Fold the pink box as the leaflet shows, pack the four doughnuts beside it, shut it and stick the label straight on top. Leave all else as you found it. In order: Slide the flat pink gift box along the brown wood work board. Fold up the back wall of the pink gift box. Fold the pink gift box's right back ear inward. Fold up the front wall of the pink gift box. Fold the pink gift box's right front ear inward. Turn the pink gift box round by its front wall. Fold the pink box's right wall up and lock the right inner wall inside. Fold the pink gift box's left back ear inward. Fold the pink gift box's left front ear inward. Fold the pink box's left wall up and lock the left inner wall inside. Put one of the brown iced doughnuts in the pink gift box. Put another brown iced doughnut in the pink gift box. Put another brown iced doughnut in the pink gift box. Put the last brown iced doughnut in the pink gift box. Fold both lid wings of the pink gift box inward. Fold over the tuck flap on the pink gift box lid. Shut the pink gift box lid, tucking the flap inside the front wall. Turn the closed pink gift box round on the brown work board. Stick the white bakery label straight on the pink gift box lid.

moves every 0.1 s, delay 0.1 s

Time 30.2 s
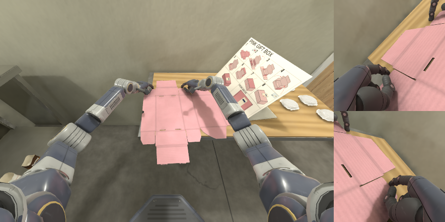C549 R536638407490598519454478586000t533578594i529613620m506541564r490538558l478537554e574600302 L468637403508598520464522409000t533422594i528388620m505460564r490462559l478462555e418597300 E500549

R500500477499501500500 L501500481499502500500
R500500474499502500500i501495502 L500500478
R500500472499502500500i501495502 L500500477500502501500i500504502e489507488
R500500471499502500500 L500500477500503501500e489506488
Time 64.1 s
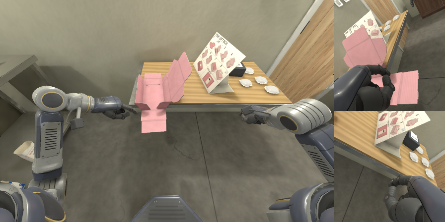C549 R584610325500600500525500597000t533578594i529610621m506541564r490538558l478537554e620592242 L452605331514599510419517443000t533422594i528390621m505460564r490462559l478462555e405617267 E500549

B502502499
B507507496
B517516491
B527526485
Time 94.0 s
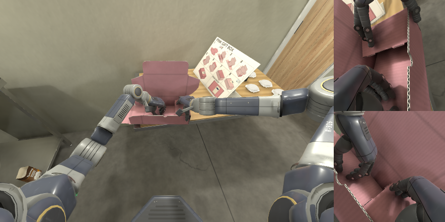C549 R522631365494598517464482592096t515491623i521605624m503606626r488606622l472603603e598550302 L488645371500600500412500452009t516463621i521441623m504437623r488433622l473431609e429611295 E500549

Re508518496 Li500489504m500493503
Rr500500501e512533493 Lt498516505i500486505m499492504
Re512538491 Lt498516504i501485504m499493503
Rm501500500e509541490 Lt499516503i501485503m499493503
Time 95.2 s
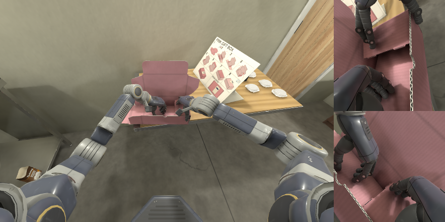C549 R522632365493598516464482592096t515491623i521605624m504606625r487607622l472603603e600593290 L488644371500600501412501452034t514478625i522428626m504431626r488433622l473431609e429611295 E500549

R501501498r500499500e481535486 Lt500502500i499500500m500499500
R502501491500498500500e489525484 Lt501500500i499501500
R503500488500494500500r500498500e501511486 Lt501499500i499502499m500500499
R507497493500488500500t500498500m500498500e511497492 Lt501498500i500503499m500501499
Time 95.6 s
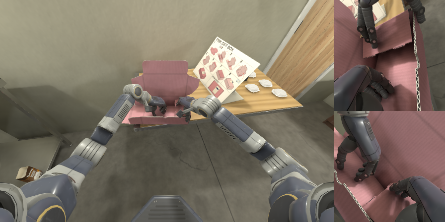C549 R522632362493598517462482591096t515491623i521605624m504608625r487607621l472603603e594608283 L488644371501600501412501452035t514479625i521428627m504430626r488433622l473431609e429611295 E500549

R509497499499483500500t500497500 Lt502497500i500504499m500502499
R510498503499481499500t500497500 Lt502496500i500505499m500502500
R509500505499481499500t500498500m500497501r500501500 Lt502495500i500506499
R509500505499481500500 Lt502494500i500506499
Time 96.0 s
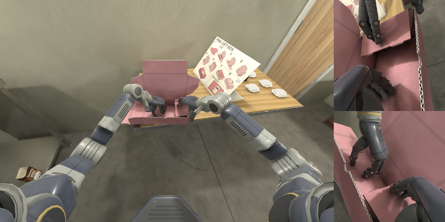C549 R526630362490598514440483578096t515488623i521605624m504607625r488606621l472603603e599604281 L488644371500600500412500452032t514478625i521430626m504432625r488433622l473431609e429611295 E500549

R508500506500481500500t500502501i500498501m500494501r500498500l500499500 Lt502494500i500504500
R506500507500481500500 Lt501494500i500501501
R505500508500481500500t500504501i500496501m500494500r500495500l500498501 Lt501493499i500499500
R504500509500481500500t500507502i500495501m501498500r500497500
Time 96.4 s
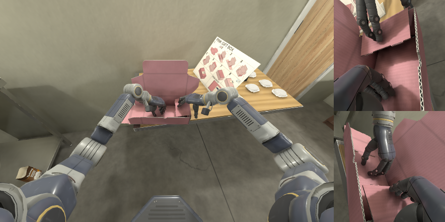C549 R529630365486598511421482558096t515489624i521603625m503604625r488604621l473599605e601600284 L488644371499600500412499452028t515477625i521435625m504433625r488433622l473431609e429611295 E500549

R503501508499482500500t500520504i499489503m500494501r500495500l499500500 Lt501492499i500498500
R501501507499486499500t501535503i499482503m500490501r500497500
R500501505499489498500t502547497i499475501m500486500l500501500 Lt501491499
R500502505499490497500t502537495i500478500m500489500
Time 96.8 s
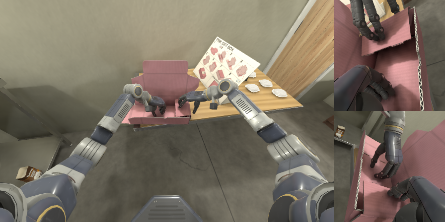C549 R530630368484599506409483538061t516517628i521591628m504596626r488599621l472597606e598597290 L488644371499600500412499452028t515476625i521434625m504433625r488433622l473431609e429611295 E500549

R501503505499491497500t499475498i501502498m500499500r500492501l500497501 Lt501491498m500501500
R499502505500491498500t498475497i501502497m500495500r500486500l499492503 Lt502490498
R499503505500491498500t498465495i500512496m500504499r500496500l500497501
R500503505500491497500t499483497i500514497m500507499r500505500l501501500e491489513 Lt502489498
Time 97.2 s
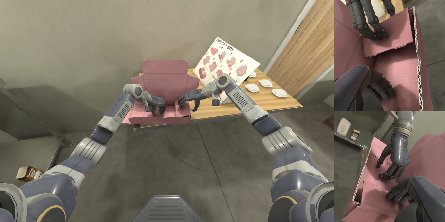C549 R530630370486599504404486524062t515509625i521584626m504588626r488589622l472593608e595594295 L488644371499600500412499452028t515476625i521433625m504433625r488433622l473431609e429611295 E500549

R500503505499490497500t500495500i500508500m500506500r500505500l501500500e490487514
R499504506499488496500i500500501r500501500l500500501 Lt502488498
R497505506499488495500t500505501i500494501r500496500l500498501
R496505504500493495500t500508501i500492501m500497500r500493500l500496502 Lt502488497
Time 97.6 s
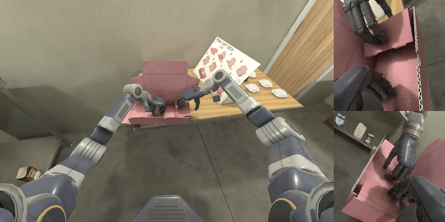C549 R530632372491600501401491508080t515500624i521594625m504595625r488594622l472594607e590589301 L488644371499600500412499452027t515475625i521433625m504433625r488433622l473431609e429611295 E500549

R496505501500498495500 Lt502487497
R496506500500500495500t500506500i499494500m500497500r500495500l500496501
R496506500500500495500t500504500m500497500r500497500l500497500 Lt500499500
R496506500500500494500t500504500i500496500m500497500r500497500l500497500 Lt499507502i500496502m501497501
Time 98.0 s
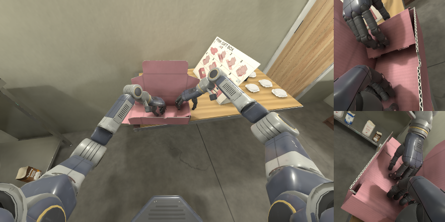C549 R528634372497600500400497504066t515508625i521586625m504592625r488586622l473588609e586586305 L488644371501600501412501452012t517463622i521436624m504436624r488433622l473431609e429611294 E500549

R496506500500501494500t500504500i500496500m500496500r500496500l500496500 Lt498509502m501496501
R496506500500501495500t500504499i500495500m500496500r500496500 Lt498510502i500495502m500496501
R497506500500500495500t500504499i500495500m500496500r500496500l500496500 Lt498510502i500494502m500497501
R498507500500500495500t500505499i500495500m500495500r500496500l500496500 Lt498511502i501493502
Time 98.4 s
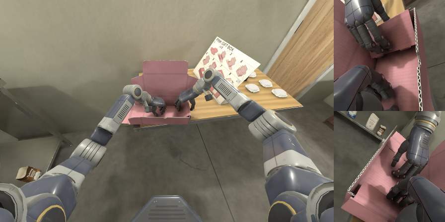C549 R527636372505600500400505504057t515513624i521582625m504587625r488582622l473584609e584586306 L488644371501600501413501452017t516467623i521437625m505433625r488433622l473431609e429612294 E500549

R498507500500500495500t500505500i500495500m500495500r500495500l500495500 Lt498511502m500498501
R498507500500500495500t500505500i500495500m500495500r500495500l500496500 Lt498511502i501492502m499498501
R499507500500500495500t500504500i500495500m500496500r500495500l500496500 Lt498511502
R500506500500500494500t500504500i500495500m500496500r500496500l500496500 Lt498511502i501491502
